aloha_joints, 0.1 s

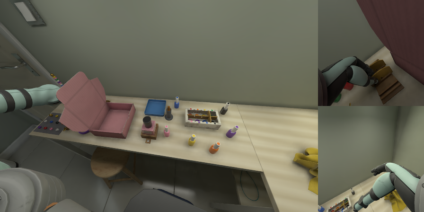R joints 44 105 37 137 -116 114 -91, 359 -242 402, 50 56 -67, 72 -69 -4, 81, tips 13 -10 103, 18 89 104, 3 90 105. L joints 98 113 -120 95 141 -23 -13, 454 554 33, 3 -21 -98, -99 -15 0, 0, tips 13 -32 106, 18 -45 106, 4 -44 107. Torso joints 163. Base. Head 19 36. Camera 194 30 474, 60 27 -75, 32 -94 -8
[1.707, 1.980, -2.098, 1.662, 2.468, -0.407, -0.226, 0.00, 0.013, -0.032, 0.106, 0.018, -0.045, 0.106, 0.004, -0.044, 0.107, 0.767, 1.828, 0.648, 2.397, -2.027, 1.984, -1.597, 1.00, 0.013, -0.010, 0.103, 0.018, 0.089, 0.104, 0.003, 0.090, 0.105, 0.163, 0.000, 0.000, 0.000, 0.340, 0.630]

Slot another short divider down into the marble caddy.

[1.707, 1.979, -2.099, 1.661, 2.469, -0.406, -0.227, 0.00, 0.013, -0.039, 0.103, 0.018, -0.044, 0.105, 0.004, -0.044, 0.105, 0.767, 1.829, 0.647, 2.397, -2.027, 1.983, -1.596, 1.00, 0.013, -0.010, 0.103, 0.018, 0.089, 0.104, 0.003, 0.090, 0.105, 0.163, 0.000, 0.000, 0.000, 0.338, 0.628]
